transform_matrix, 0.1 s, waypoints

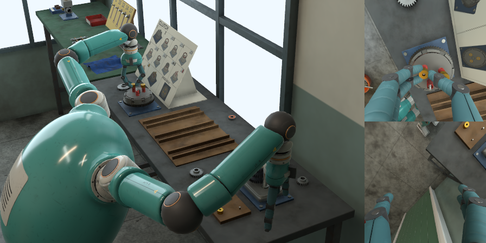R 430 -475 225, 0 1 -100, 65 76 1, 126, tips 0 -75 146, 12 74 147, -12 74 147. L 342 646 106, 0 0 -100, 96 -27 0, 8, tips 0 13 145, 12 -13 146, -12 -12 146. Base. Camera -112 -1413 1070, 27 83 -49, 94 -33 -4
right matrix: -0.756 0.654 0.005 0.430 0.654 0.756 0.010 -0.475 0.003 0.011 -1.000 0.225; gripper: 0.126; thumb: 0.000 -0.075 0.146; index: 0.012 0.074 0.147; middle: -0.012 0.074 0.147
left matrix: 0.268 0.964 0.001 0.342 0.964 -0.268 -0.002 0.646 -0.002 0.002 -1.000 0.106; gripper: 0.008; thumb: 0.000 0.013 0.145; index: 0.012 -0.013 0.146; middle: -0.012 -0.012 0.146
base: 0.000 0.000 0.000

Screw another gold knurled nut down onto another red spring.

right matrix: -0.756 0.654 0.005 0.429 0.654 0.756 0.010 -0.475 0.003 0.011 -1.000 0.224
left matrix: 0.682 0.731 0.000 0.342 0.731 -0.682 -0.002 0.644 -0.002 0.002 -1.000 0.106; gripper: 0.000; thumb: 0.000 0.000 0.139; index: 0.012 -0.003 0.142; middle: -0.012 -0.003 0.143
